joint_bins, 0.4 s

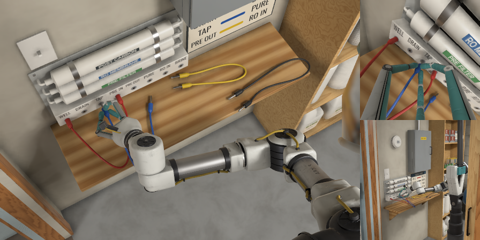R joints 48 18 -77 101 -5 -76 158, 693 58 883, 83 9 -55, 18 -98 10, 10, tips 0 -13 199, 6 3 197, -11 9 200. Torso joints 355. Base. Camera 61 162 2092, 37 -21 -90, -49 -87 0

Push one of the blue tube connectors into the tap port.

90 121 135 108 35 145 153 26 128 125 128 130 130 128 125 130 128 128 128 128 128
